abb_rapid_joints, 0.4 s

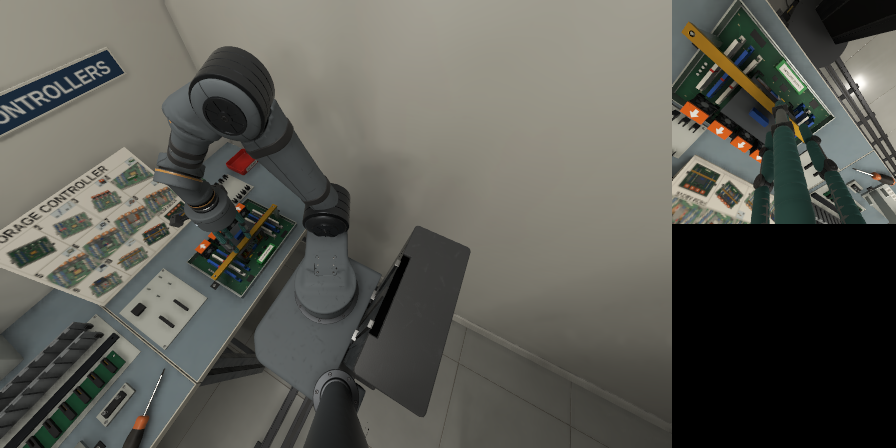R joints 61 -87 17 124 -12 46 103, 396 -14 122, -1 0 -100, -100 -1 1, 51. Torso joints 791. Base. Camera -27 110 751, 25 -44 -86, -87 -49 0
MoveAbsJ [61.5,-87.0,16.6,124.2,-12.0,45.9,103.1], vmax, fine, tool0;
g_MoveTo 50.5;
Set_torso [790.7];
Set_base [0.0,0.0,0.0];

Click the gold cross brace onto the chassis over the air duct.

MoveAbsJ [57.5,-83.0,6.5,117.8,-17.9,65.7,97.1], vmax, fine, tool0;
g_MoveTo 90.4;
Set_base [0.0,-0.1,0.0];
